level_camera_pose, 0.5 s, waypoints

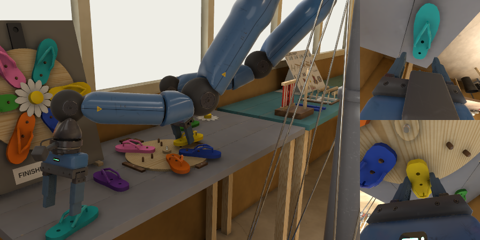R 15 423 1269, 23 94 25, -75 0 66, 49. L -268 395 714, -10 98 -18, 89 0 -46, 69. Base. Camera 461, 0 27 96, 100 1 0
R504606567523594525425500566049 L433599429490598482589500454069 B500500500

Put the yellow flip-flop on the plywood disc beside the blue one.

R504609567523594525425500566044
